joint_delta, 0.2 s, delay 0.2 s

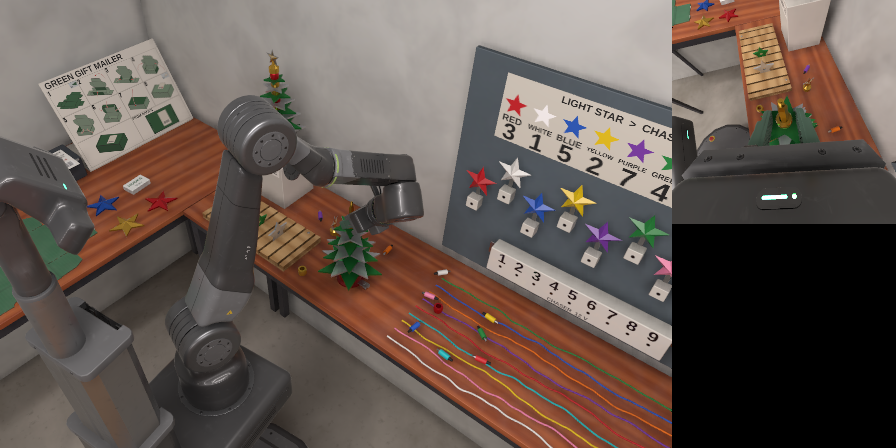R joints 26 29 87 46 77 67, 494 -84 207, 23 67 -71, 95 -32 0, 33. Torso joints 427. Base. Camera -365 -581 1112, 62 39 -68, 53 -85 0

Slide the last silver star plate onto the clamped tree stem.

R523472488457537483500 B500500500
